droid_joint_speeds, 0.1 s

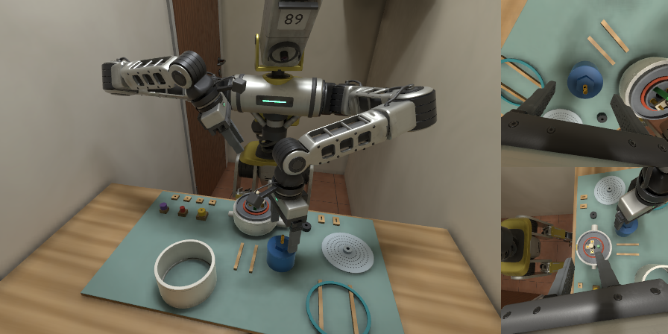R joints 111 45 -87 111 -50 78 -33, 344 -64 286, -17 47 -87, 97 22 -8, 36. L joints 106 22 -111 91 -75 76 4, 462 72 121, 0 0 -100, -87 -48 0, 92. Torso joints 393. Base. Camera 915 73 583, -83 -15 -53, -19 98 1

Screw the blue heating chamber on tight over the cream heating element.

[-0.25, 0.49, 0.01, 0.20, 0.18, -0.27, 0.12, 0.67, 0.00, 0.00, 0.00, 0.00, 0.00, 0.00, 0.00, 0.16, 0.000, 0.000, 0.000, 0.00]
